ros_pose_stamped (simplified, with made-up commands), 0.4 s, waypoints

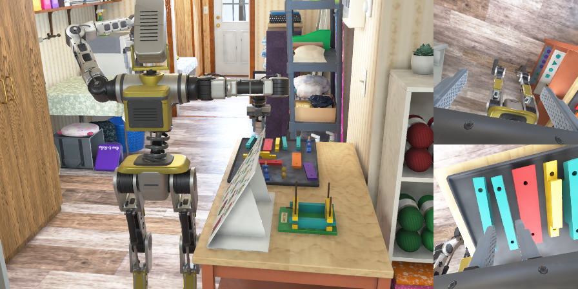R 351 -439 92, 0 0 -100, -8 -100 0, 30. L 383 134 402, 0 0 -100, 0 -100 0, 110. Base. Camera -1841 -420 797, 94 8 -34, 8 -100 -3
right_pose: {position: {x: 0.3508, y: -0.4389, z: 0.0917}, orientation: {x: -0.999, y: 0.040, z: 0.000, w: 0.001}}
right_gripper: {position: 0.0298}
left_pose: {position: {x: 0.3833, y: 0.1340, z: 0.4022}, orientation: {x: 1.000, y: 0.001, z: -0.001, w: 0.000}}
left_gripper: {position: 0.1100}
base: {forward: 0.0000, left: 0.0000, turn_left: 0.000}

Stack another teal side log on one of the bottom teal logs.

right_pose: {position: {x: 0.3488, y: -0.4389, z: 0.0924}, orientation: {x: -0.999, y: 0.034, z: -0.001, w: -0.002}}
left_pose: {position: {x: 0.3802, y: 0.1347, z: 0.4034}, orientation: {x: 1.000, y: 0.001, z: 0.001, w: 0.000}}
base: {forward: 0.0183, left: 0.0000, turn_left: -0.002}
